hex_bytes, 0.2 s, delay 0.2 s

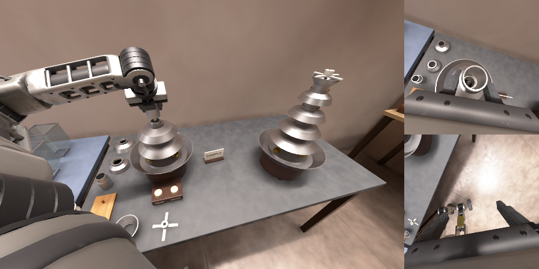R 444 211 48, 0 100 0, 85 0 -52, 110. L -184 225 451, -21 77 61, 95 0 32, 47. Base. Head 31 38. Camera 573, 0 61 79, 100 0 0

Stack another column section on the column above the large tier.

8008008008008008000007A7807860800800800A95800800800800800
